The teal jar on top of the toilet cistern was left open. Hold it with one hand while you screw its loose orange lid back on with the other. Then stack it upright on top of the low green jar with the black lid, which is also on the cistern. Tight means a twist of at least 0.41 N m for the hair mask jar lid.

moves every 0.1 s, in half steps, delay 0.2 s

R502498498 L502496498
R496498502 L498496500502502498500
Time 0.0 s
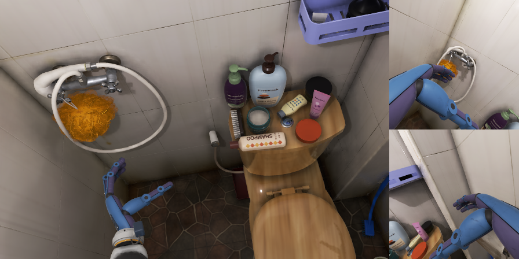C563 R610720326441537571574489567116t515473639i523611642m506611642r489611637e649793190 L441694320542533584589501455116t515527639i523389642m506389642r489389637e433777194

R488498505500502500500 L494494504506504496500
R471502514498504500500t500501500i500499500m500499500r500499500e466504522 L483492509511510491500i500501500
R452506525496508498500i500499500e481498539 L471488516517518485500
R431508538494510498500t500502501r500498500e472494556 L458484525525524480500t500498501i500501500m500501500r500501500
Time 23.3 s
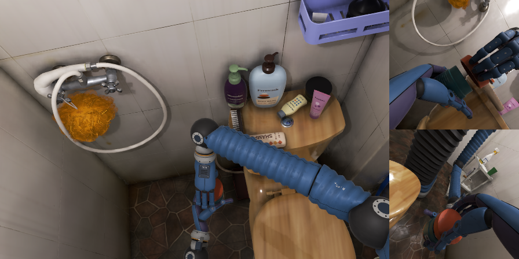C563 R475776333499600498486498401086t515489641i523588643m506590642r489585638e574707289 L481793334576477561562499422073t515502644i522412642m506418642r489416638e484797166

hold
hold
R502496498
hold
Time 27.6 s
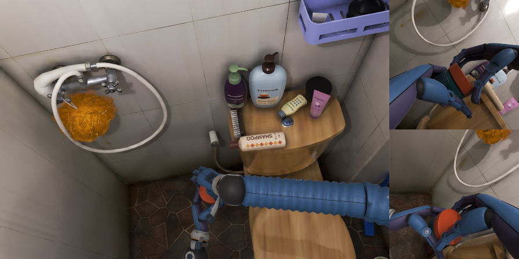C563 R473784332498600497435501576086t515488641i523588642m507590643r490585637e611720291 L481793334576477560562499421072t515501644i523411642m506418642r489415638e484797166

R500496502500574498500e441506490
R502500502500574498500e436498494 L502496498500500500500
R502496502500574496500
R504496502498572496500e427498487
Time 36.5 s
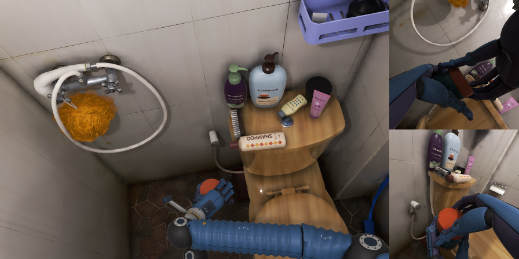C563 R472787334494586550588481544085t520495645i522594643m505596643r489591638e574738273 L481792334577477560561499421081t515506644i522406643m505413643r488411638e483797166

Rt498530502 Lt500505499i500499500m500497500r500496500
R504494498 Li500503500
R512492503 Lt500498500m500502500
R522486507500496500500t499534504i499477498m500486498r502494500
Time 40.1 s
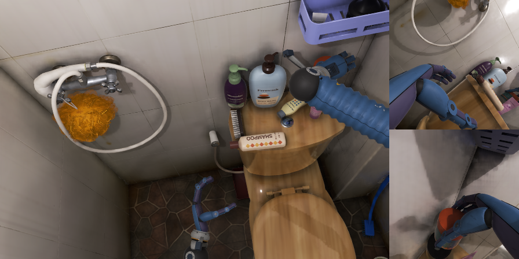C563 R568734412504587550593478531086t516495644i523594642m506596643r489592638e637702296 L481792334576477560562499421108t515520641i523397642m506397642r489396638e484797166

R500508498
hold
hold
hold
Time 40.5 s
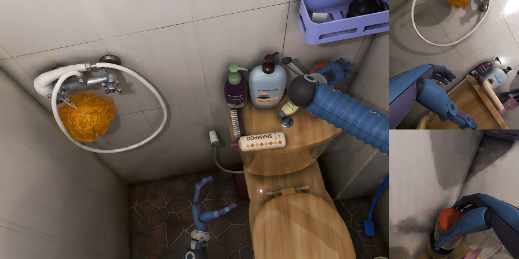C563 R568741413504586550593478531086t516495644i523594642m506596643r489592638e636705295 L481792334576477560562499421108t515520641i523397642m506397642r489396638e484797166

hold
Rt500531503i498476498r501493499
R498494498
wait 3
R500506500
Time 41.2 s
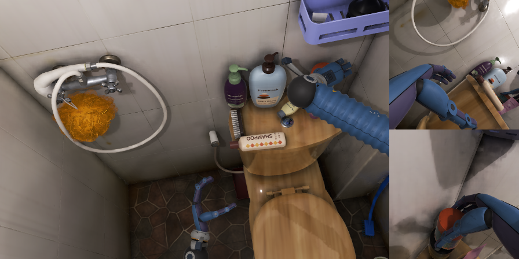C563 R568741413504586550593478531086t515494644i523594643m505596643r489593637e635705295 L481792334576477560562499421108t515520641i523397642m506397642r489396638e484797166

R500514504
R500518504
R498514500
R498506498
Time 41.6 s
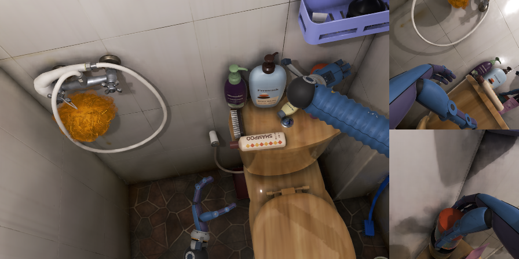C563 R568744414504586550593478531086t515495644i523594643m505596643r489593637e635706295 L481792334576477560562499421108t515520641i523397642m506397642r489396638e484797166

hold
Rt499531503
hold
Rt499523504i499481499m501488499r501494500
Rt500508502i499494500m500496500r500498500
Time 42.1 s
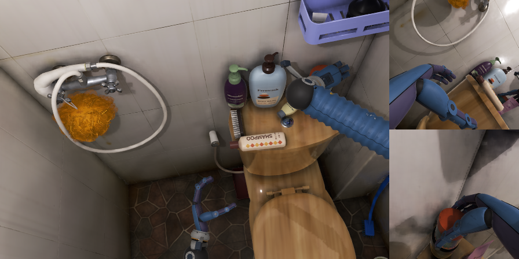C563 R568746414504586550593478531086t515495644i523594643m505597643r489593637e634707295 L481792334576477560562499421108t515520641i523397642m506397642r489396638e484797166

Rt501499501i500501500m500501500r500501500
hold
Rt501503499i500501500m500501500r500501500
Rt500500498i500501500m500501500r500501500
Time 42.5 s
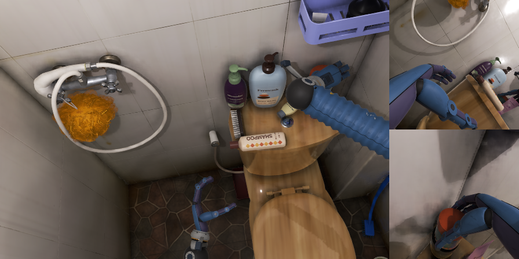C563 R568746414504586550593478531088t514493644i522595643m506597643r489593637e634707295 L481792334576477560562499421108t515520641i523397642m506397642r489396638e484797166

Rt500495498i500503500m500503500r500503500
Rt501500500i500503500m500504500r500504500
Rt500495497i500503500
Rt500495498i500501500m500501500r500503500
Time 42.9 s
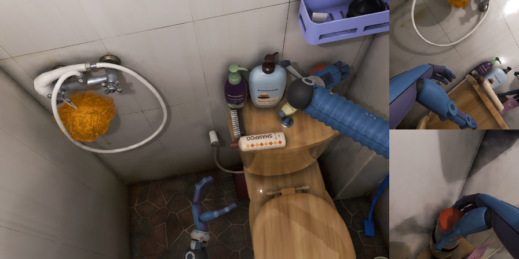C563 R568746414504586550593478531093t515491644i523598642m506600643r489596637e634707295 L481792334576477560562499421108t515520641i523397642m506397642r489396638e484797166

Rt500494499m500498500r500503500
Rt500496500
Rt500497500r501501500
R500488494
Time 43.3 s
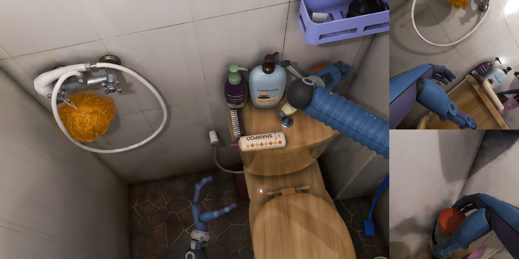C563 R568746414504586550593478531101t515485642i523600643m506601643r489601638e634707295 L481792334576477560562499421108t515520641i523397642m506397642r489396638e484797166

R501474490e502488504
R499454484502502500500t500499499m500500499e506482504
R496442474504504500500i500501499r500501500e506484504
R479442453508514503500i500501500e492492503
R464448437512522503500t500498500m500501500
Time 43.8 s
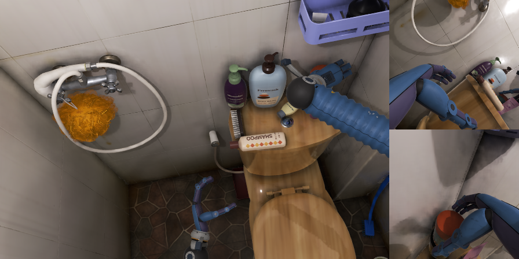C563 R568741412504586551593478530102t515483642i523600643m506601643r490601637e636705295 L481792334576477560562499421108t515520641i523397642m506397642r489396638e484797166

R462464445512518501500
R472478462510514501500
R478484470508512503500
R480484471506510500500e480500503
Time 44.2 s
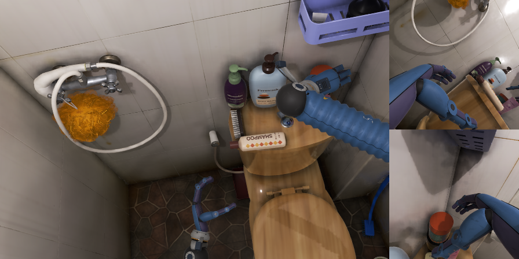C563 R562731402509582557596477518105t515481641i523601642m506601642r490602637e634704296 L481792334576477560562499421108t515520641i523397642m506397642r489396638e484797166

R476482470506508500500e489448515
R472478464508508503500i500501500m500501500r500501500e498386528 L502496498
R467470448512510503500e496350528
R460476433514506505500t500499500i500502500m500502500r500502500e483358521
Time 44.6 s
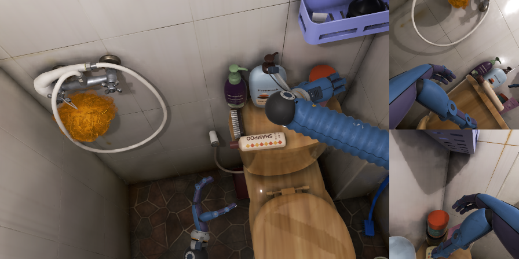C563 R557728396512579560597478509106t515481641i523601643m506601642r490602638e631701297 L481793334576477560562499421108t515520641i523397642m506397642r489396638e484797166

R460484433512492505500e499410508
R466494440508478503500t500499500r500502500e520466499 L500496500
R475504452506470502500e532496496
R482500465504470502500e532496496
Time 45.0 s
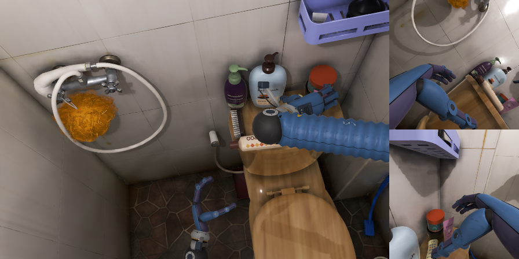C563 R548723384511572569598479505108t515480641i523603643m506603642r490604638e631674301 L481792334576477560562499421108t515520641i523397642m506397642r489396638e484797166

R488502473502476502500e528498496 L502496498
R493502482502484502500
R497498492
R498498496500498500500
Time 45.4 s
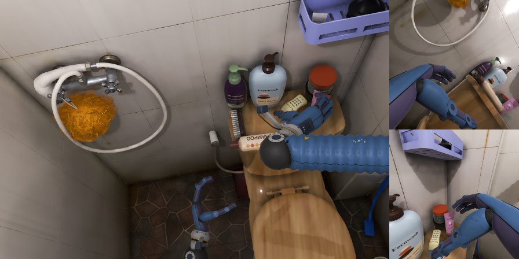C563 R543725376496569572595480524109t515479641i523603643m506603642r490605638e638672300 L481793334576477560562499421108t515520641i523397642m506397642r489396638e484797166

hold
hold
hold
hold
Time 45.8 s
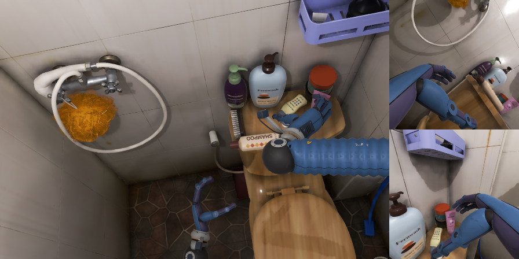C563 R542725375494569572594480527109t515479641i523603643m506603642r490605638e639672300 L481792334576477560562499421108t515520641i523397642m506397642r489396638e484797166

hold
hold
hold
hold
